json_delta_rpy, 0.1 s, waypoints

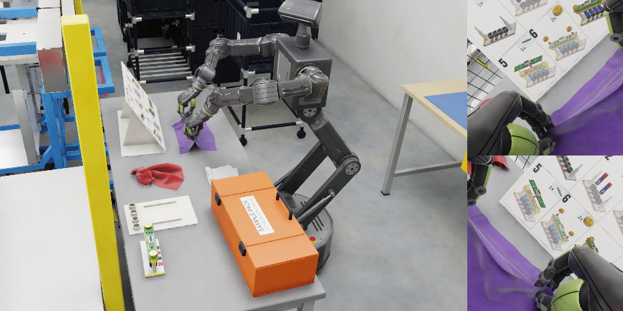R 530 -82 62, 0 0 -100, 98 19 0, 0, tips 16 43 122, 24 56 124, 6 54 123, -10 43 56, -22 42 51. L 532 110 63, -1 0 -100, -98 18 1, 0, tips 17 -43 123, 24 -58 125, 6 -56 124, -10 -43 56, -22 -42 51. Base. Camera 888 2026 1257, -23 -80 -55, -97 25 3

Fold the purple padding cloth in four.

{"right": {"position": {"x": 26.1, "y": -0.1, "z": 35.5}, "rotation": {"roll": -0.3, "pitch": 0.6, "yaw": 0.0}, "thumb": {"thumb_x": 0.7, "thumb_y": 13.2, "thumb_z": -5.6}, "index": {"index_x": -1.7, "index_y": -8.0, "index_z": -3.1}, "middle": {"middle_x": 0.4, "middle_y": -5.0, "middle_z": -2.6}, "ring": {"ring_x": -0.2, "ring_y": 0.3, "ring_z": -0.2}, "little": {"little_x": 0.6, "little_y": -0.7, "little_z": 0.6}}, "left": {"position": {"x": 26.5, "y": -0.6, "z": 36.4}, "rotation": {"roll": 0.0, "pitch": -0.7, "yaw": 0.0}, "thumb": {"thumb_x": 0.9, "thumb_y": -16.0, "thumb_z": -7.0}, "index": {"index_x": -1.6, "index_y": 8.8, "index_z": -3.1}, "middle": {"middle_x": -1.1, "middle_y": 6.4, "middle_z": -3.1}, "ring": {"ring_x": -0.1, "ring_y": -0.3, "ring_z": -0.2}, "little": {"little_x": 0.6, "little_y": 0.8, "little_z": 0.6}}, "base": {"forward": -0.2, "left": 0.0, "turn_left": 0.0}}
